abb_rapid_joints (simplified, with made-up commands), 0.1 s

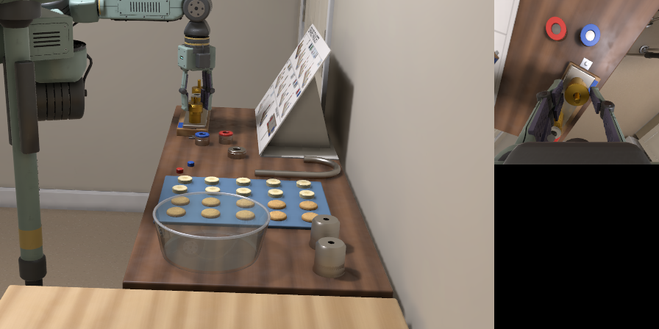R joints -73 110 80 111 68 92 -122, 653 106 82, 0 0 -100, -99 14 0, 47. Torso joints 618. Base. Camera -377 -1419 558, 59 74 -33, 79 -61 5
MoveAbsJ [-73.3,109.6,79.9,111.1,68.0,91.8,-122.0], v10, fine, tool0;
g_MoveTo 46.9;
Set_torso [617.9];
Set_base [0.0,0.0,0.0];

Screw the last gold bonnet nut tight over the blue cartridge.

MoveAbsJ [-73.2,109.1,79.7,111.2,68.5,92.2,-143.6], v20, fine, tool0;
g_MoveTo 28.9;
Set_torso [619.2];
